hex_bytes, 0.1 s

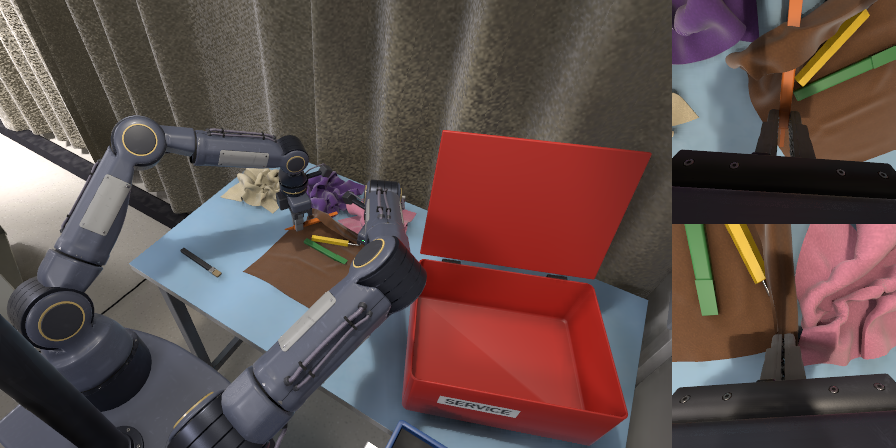R 97 838 733, -2 98 22, 53 -17 83, 1. L -100 806 783, 0 100 0, 40 0 -92, 11. Base. Camera 868, 0 72 70, 100 0 0

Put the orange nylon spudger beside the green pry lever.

800800800800800800FFF7EF80E7F08007FF7ADEF1800800800
